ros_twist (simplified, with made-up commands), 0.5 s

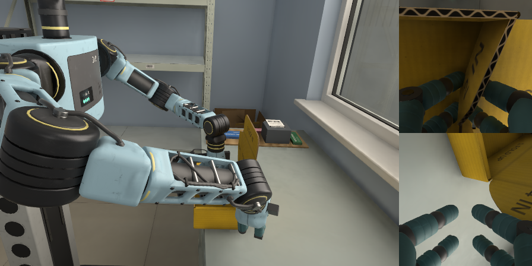R 560 -204 901, 27 56 -79, 30 73 62, 12, tips 18 -14 130, 19 14 130, -19 15 130, -19 -15 130. L 484 105 797, 4 0 -100, -2 100 0, 0, tips 17 6 130, 19 -7 130, -19 -9 131, -19 5 130. Base. Camera 411 -719 1331, 1 92 -38, 100 0 3

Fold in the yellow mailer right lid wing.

right_twist: {linear: {x: 0.029, y: 0.087, z: -0.003}, angular: {x: 0.04, y: 0.02, z: -0.11}}
right_gripper: {position: 0.013}
right_thumb: {thumb_x: 0.000, thumb_y: -0.011, thumb_z: 0.006}
right_index: {index_x: 0.000, index_y: 0.019, index_z: 0.010}
right_middle: {middle_x: 0.000, middle_y: 0.015, middle_z: 0.009}
right_ring: {ring_x: 0.000, ring_y: -0.015, ring_z: 0.009}
left_twist: {linear: {x: 0.000, y: 0.000, z: 0.000}, angular: {x: 0.00, y: 0.00, z: 0.00}}
left_gripper: {position: 0.000}
left_thumb: {thumb_x: 0.000, thumb_y: 0.000, thumb_z: 0.000}
left_index: {index_x: 0.000, index_y: 0.000, index_z: 0.000}
left_middle: {middle_x: 0.000, middle_y: 0.000, middle_z: 0.000}
left_ring: {ring_x: 0.000, ring_y: 0.000, ring_z: 0.000}
cmd_vel: {linear: {x: 0.000, y: 0.000}, angular: {z: 0.000}}
